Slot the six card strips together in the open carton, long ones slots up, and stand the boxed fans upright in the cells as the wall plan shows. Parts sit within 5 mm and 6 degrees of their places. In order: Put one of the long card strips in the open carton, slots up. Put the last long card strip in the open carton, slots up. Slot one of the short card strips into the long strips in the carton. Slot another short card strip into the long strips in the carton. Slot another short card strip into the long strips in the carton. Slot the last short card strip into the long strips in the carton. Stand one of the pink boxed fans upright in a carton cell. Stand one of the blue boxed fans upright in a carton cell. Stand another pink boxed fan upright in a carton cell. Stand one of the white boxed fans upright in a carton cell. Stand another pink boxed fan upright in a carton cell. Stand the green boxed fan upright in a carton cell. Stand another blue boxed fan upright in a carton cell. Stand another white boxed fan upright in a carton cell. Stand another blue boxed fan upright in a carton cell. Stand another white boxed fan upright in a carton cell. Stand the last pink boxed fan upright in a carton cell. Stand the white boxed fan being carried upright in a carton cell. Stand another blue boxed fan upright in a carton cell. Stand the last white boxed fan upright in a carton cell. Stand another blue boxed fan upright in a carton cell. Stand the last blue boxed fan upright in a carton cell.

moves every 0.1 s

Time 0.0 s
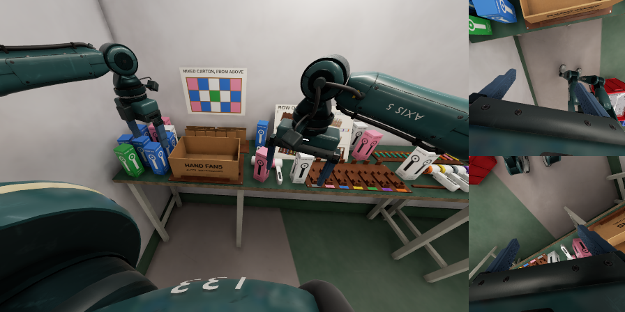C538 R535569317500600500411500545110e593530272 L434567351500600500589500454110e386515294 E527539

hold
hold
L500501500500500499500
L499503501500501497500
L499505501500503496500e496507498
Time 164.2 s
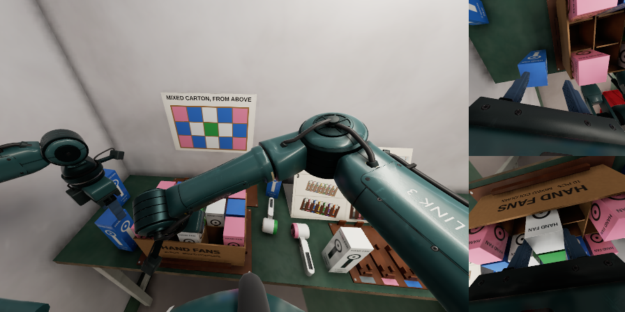C536 R468607310503591541400500507055e536533302 L413597315500600500589500455064e367539257 E505536

L488502502500482500500
L489502502500484500500
L491502502499486500500
L494501501499491500500
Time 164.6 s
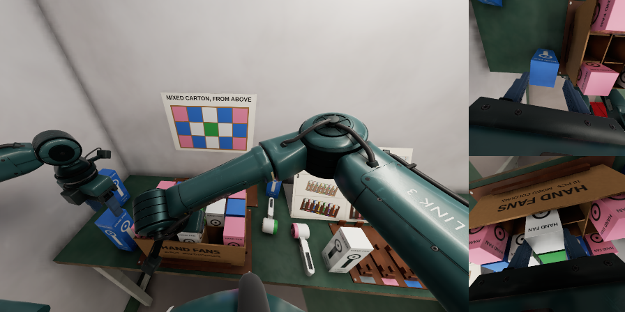C536 R468607310503591541400500507055e536533302 L408598316500600499598499478064e366540255 E505536

L496501500500495500500
hold
L500500500500499500500
hold
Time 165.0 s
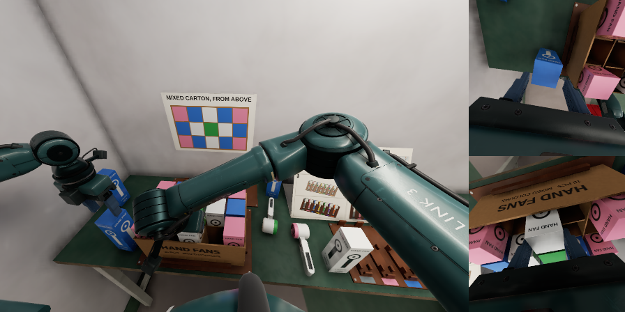C536 R468607310503591541400500507055e536533302 L407598316501600499599499483064e366540254 E505536

L500500501
R500501500500500500510 L500501501
R500501500500500500509 L500505500
L499511500
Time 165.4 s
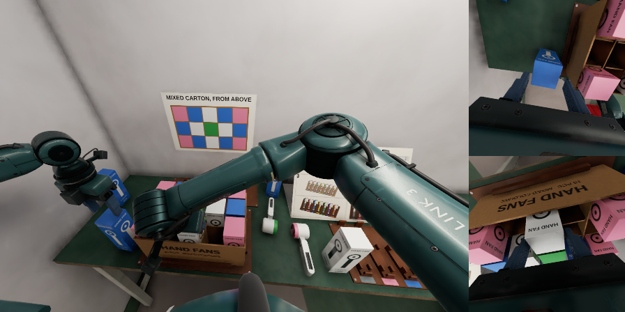C536 R468607310503591541400500507064e536533302 L407599316501600499599499483064e366540254 E505536

L499520500500500501500
R500499500 L499526501501501501496
R500495500 L499522501
R500488500 L499515500500500500496
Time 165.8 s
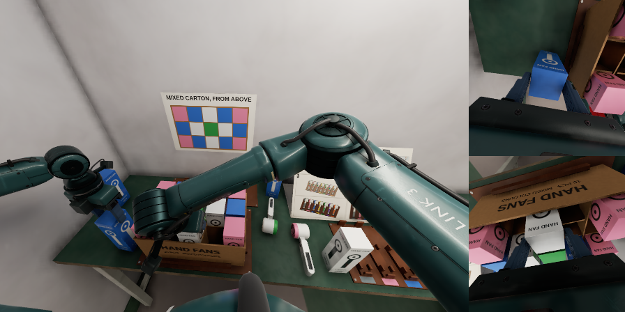C536 R468606310503591541400500507064e536532302 L407609317500600500598500482060e367541255 E505536

R500478500 L500507500
R502470500 L500502500500500500496
R509473499499502501500
R518480499498505502500 L500500500500500500496
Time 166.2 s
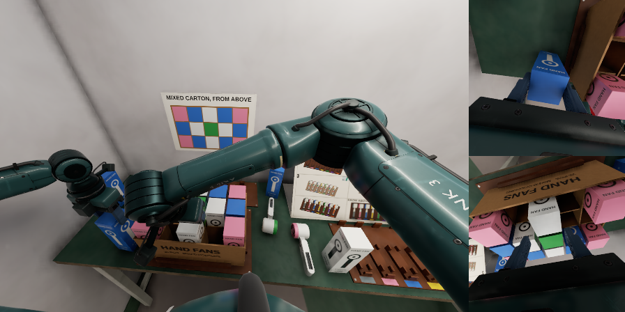C536 R469595310503591541400499508064e540527302 L407610317500600499598500482056e367541256 E505536

R526490498496509504500 L500500500
R532499497494513506500
R537503496493515507500
R540503495493515508500
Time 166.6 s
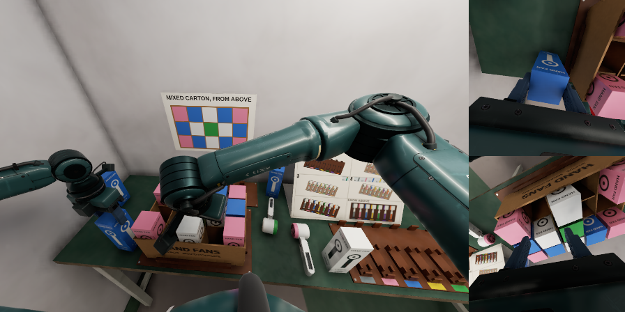C536 R483593309501594533404492526064e555526303 L407610317500600499598500482055e367541255 E505536

R541503496493515508500
R541504496493515507500
R541504496493516506500
R542503496493516507500
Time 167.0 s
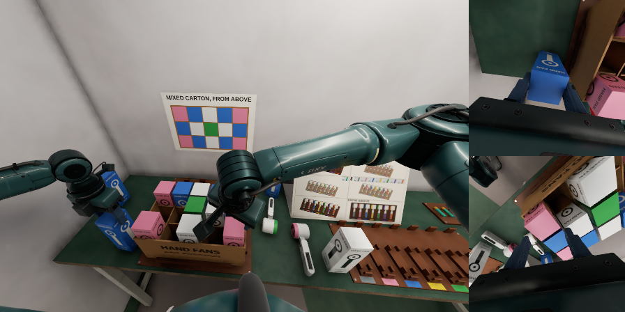C536 R501594307497597524414485549064e577530301 L407610317500600499598500482055e367541255 E505536

R542503496493515507500
R541503496494515507500
R540502496494515507500
R541502495493515507500
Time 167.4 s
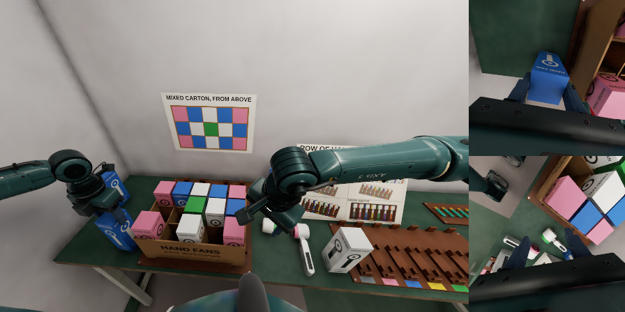C536 R519596305490598516430482569064e600534291 L407610317500600499598500482055e367541255 E505536

R541503496493515507500
R541503496493515507500
R541503496493515507500
R540502497493515507500
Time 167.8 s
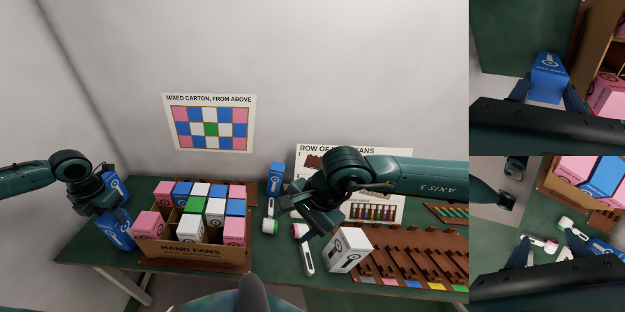C536 R537597303481598508450483585064e618539273 L407610317500600499598500482055e367541255 E505536

R540502497493515507500
R540502497493515507500
R541502497493515507500
R541503497493515507500
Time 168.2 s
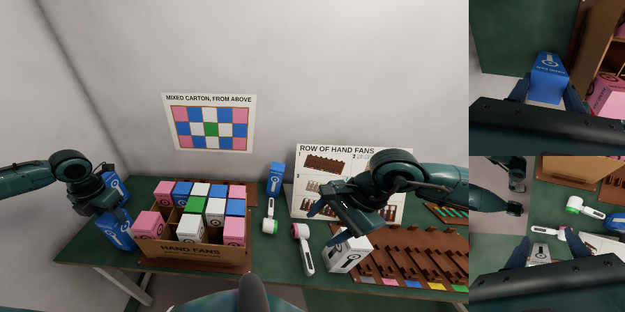C536 R555597302472596503472488595064e630541253 L407610317500600499598500482055e367541255 E505536

R540502497494515507500
R539502497494515507500
R534502498494513506500
R529502498495511505500
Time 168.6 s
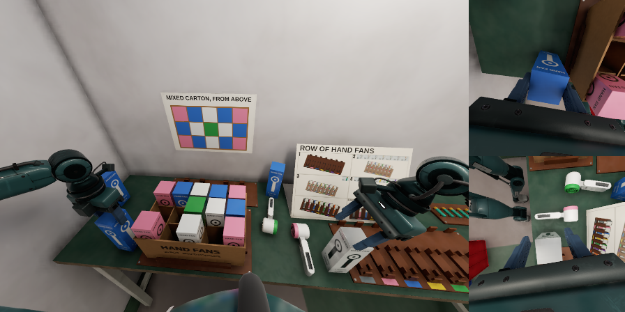C536 R572598301462593502495496600064e633542236 L407610317500600499598500482055e367541255 E505536

R520501499497508503500
R513500499498505502500
R506500500
hold
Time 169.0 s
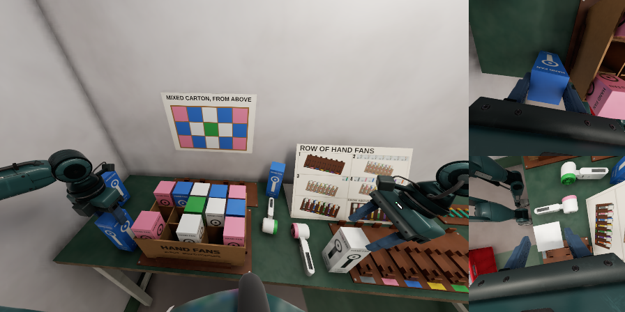C536 R579598300459591502504499600064e634542231 L407610317500600499598500482055e367541255 E505536

hold
hold
L500494500
L500487500
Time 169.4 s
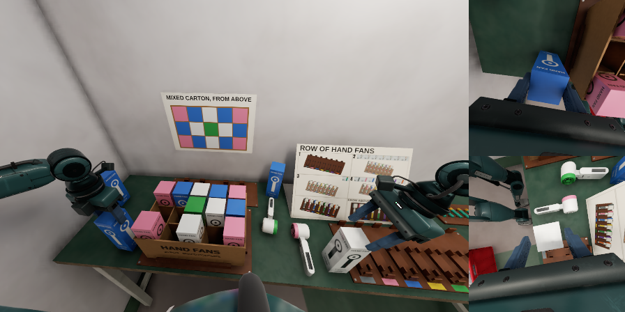C536 R579599300459591502503499600064e634542232 L407609317500600499598500482055e367541255 E505536

L500475500
L501463500
L501453500
L501448500
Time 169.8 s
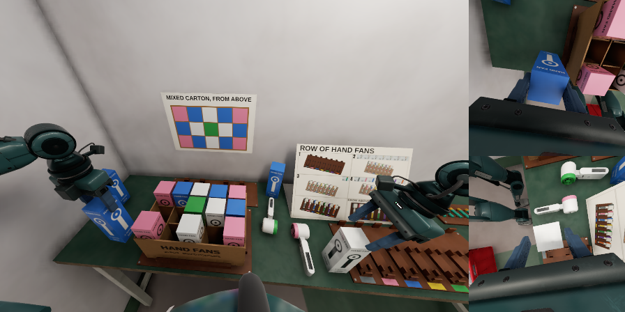C536 R578599300459591502503499600064e634542232 L407591317500600500598500482055e366540254 E505536

L504446501
L508447503e504485512
L517450506500499500500e507480520
L527456510500497500500e511475527
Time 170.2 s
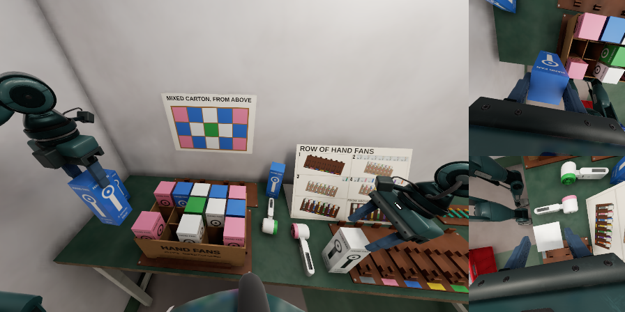C536 R579599300459591502503499600064e634542232 L412569318500600499599500483055e368534259 E505536

L537465513500496500500
L543473515500496500500
L546487516500496500500
L544502515500496499500
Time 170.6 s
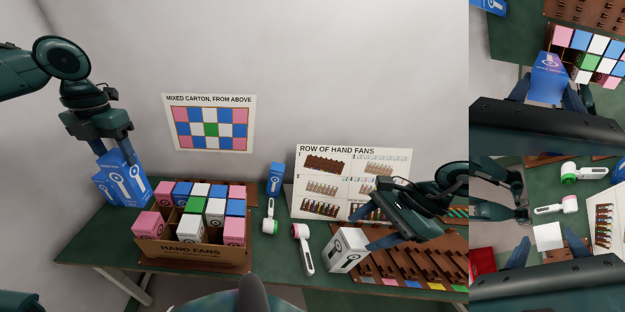C536 R578599300459591502503499600064e634542232 L431560325499600499599501490055e376523274 E505536

L531519510
L516530505501499500500e505503509
L505531502e500505502
L501524501
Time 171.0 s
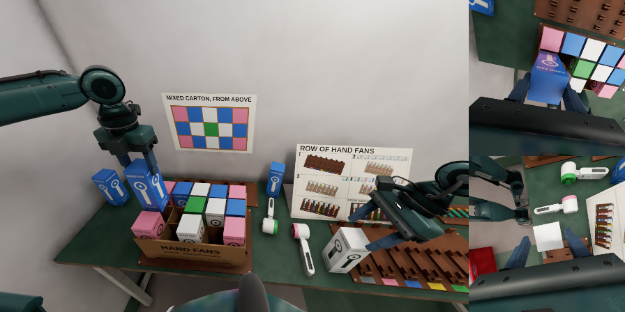C536 R578599300459591502503499600064e634542232 L438572327499600500600501491055e380523280 E505536

L500516500
L500510499
L500505500
hold
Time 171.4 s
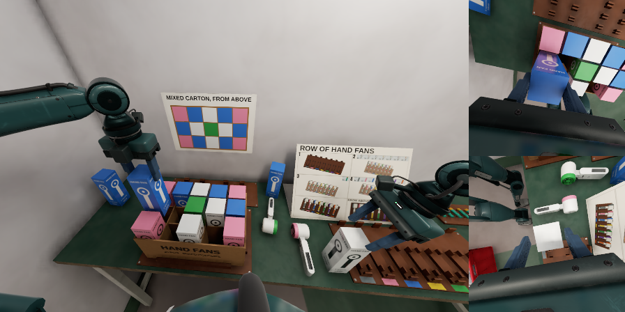C536 R578599300459591502503499600064e634542232 L438576327499600500600501491055e380525280 E505536

hold
hold
R500504500 L500502500
R500509500 L499505500500501500500
R500516500499501500500 L499509500
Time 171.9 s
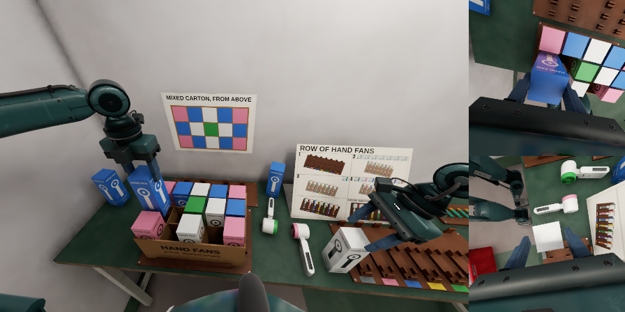C536 R578601300459591502503499600064e634543232 L437577327499600500600501491055e380526280 E505536

R500520500499501500496 L499513500
R500517500 L499516500
R500511500 L499518500
R500505500500500500496 L500522500
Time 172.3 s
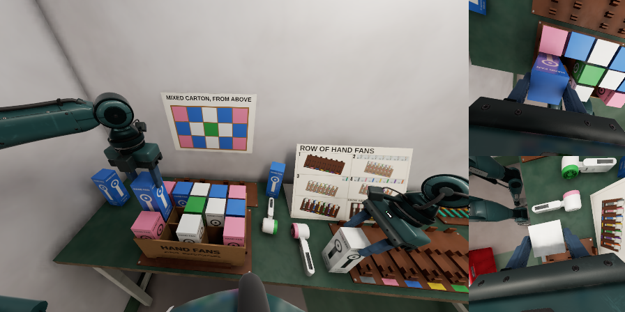C536 R578608300459591502504500600060e634544233 L437584327499600500600501491055e379528280 E505536

L500527500
R500500500500500500496 L500532500
L500536500e502507504
L500534500
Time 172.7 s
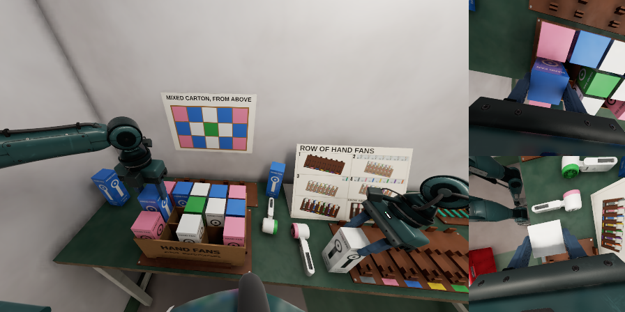C536 R578608300459591501504500600055e634544233 L437598327499600499600501491055e379532282 E505536

L500528500
L500520500
R500500500501500500506 L500512500
L500506500
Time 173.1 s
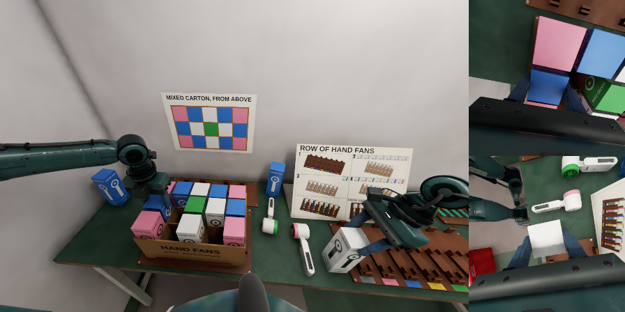C536 R578608300459591502504500600055e634544233 L437607327499600500600501491055e380535283 E505536

L500503500
hold
hold
R500495501 L500500500500500500510
